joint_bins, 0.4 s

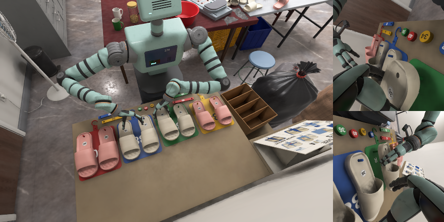R joints 5 78 -1 133 103 -55 -48, 399 -260 926, 54 1 -84, -1 100 0, 81, tips 12 -13 102, 18 92 103, 4 92 104. L joints 67 29 -74 125 52 -79 36, 355 -77 862, 43 1 -90, -3 100 -1, 75, tips 13 7 104, 19 -80 105, 4 -81 105. Torso joints 222. Base. Camera 805 -197 1715, -48 16 -86, 31 95 0

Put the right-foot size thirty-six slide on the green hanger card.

128 128 128 128 128 128 128 255 128 128 128 128 128 128 128 128 128 125 126 126 127 119 120 133 188 128 128 128 128 128 128 128 128 128 128 128 128 128
